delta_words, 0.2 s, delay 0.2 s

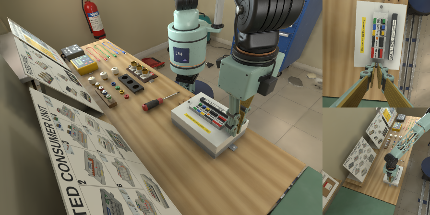R 186 441 363, 0 100 -1, 83 0 56, 7. Base. Camera 534, -7 67 73, 100 10 0

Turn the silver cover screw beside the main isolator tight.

R left 6 cw 38 close 1 B500500500
